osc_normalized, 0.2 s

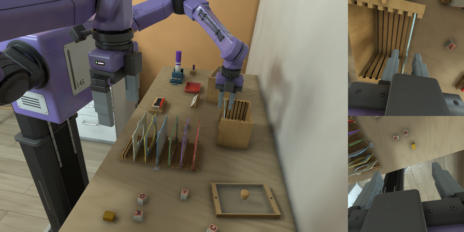R 361 -224 340, 0 0 -100, 0 -100 0, 94. L 529 241 134, 0 0 -100, -99 -14 0, 28. Base. Camera 597 -599 593, -26 80 -53, 94 33 4

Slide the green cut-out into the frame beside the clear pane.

[0.000, 0.000, 0.000, 0.000, 0.000, 0.000, -1.00, 0.000, 0.000, 0.047, 0.000, 0.000, 0.000, 0.41, 0.000, 0.000, 0.000]
